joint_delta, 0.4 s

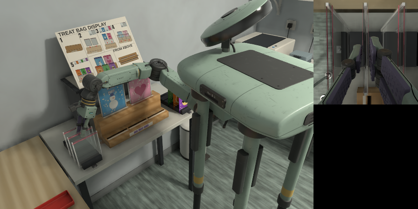R joints -9 105 -82 95 -76 71 3, 482 541 152, -9 42 -91, 98 21 0, 11. Torso joints 610. Base. Camera -517 619 862, 77 -37 -53, -46 -88 -6

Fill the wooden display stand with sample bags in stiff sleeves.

R500500500500500500500489
